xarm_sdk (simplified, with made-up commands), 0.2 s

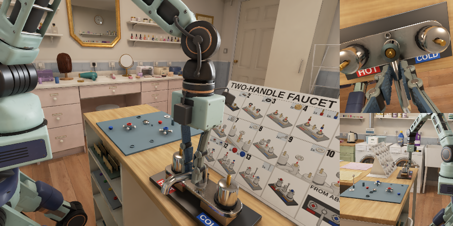R 357 -405 98, 0 -1 -100, 11 -99 1, 17. Base. Camera 90 -685 362, 55 77 -31, 82 -57 3
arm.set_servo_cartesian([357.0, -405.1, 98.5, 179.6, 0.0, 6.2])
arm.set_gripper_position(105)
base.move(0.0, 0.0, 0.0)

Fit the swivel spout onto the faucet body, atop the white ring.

arm.set_servo_cartesian([357.0, -405.1, 94.5, 179.6, 0.1, 6.2])
arm.set_gripper_position(54)
base.move(0.0, -0.1, 0.0)
